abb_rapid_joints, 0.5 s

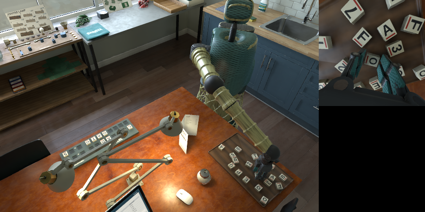R joints 104 -22 52 57 -52 -64 137, 747 388 35, 0 0 -100, 95 31 0, 43. Torso joints 571. Base. Camera 1584 134 1301, -64 -30 -71, -40 92 -3
MoveAbsJ [104.2,-21.9,52.1,56.6,-52.0,-64.5,136.9], vmax, fine, tool0;
g_MoveTo 43.5;
Set_torso [571.1];
Set_base [0.0,0.0,0.0];

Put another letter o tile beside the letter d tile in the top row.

MoveAbsJ [104.3,-21.9,52.1,56.6,-51.9,-64.5,136.9], vmax, fine, tool0;
g_MoveTo 21.5;
Set_base [0.0,0.1,0.0];
